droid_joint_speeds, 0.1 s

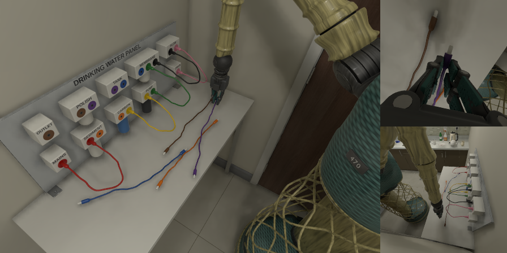R joints 142 43 -44 123 21 0 49, 323 -660 88, -2 -4 -100, -79 61 -1, 13. Torso joints 782. Base. Camera 683 231 867, -17 -67 -72, -98 20 4

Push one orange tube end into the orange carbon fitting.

[0.42, -0.25, -0.37, 0.35, 0.02, -0.08, -0.01, 1.00, -0.001, 0.000, 0.000, 0.00]
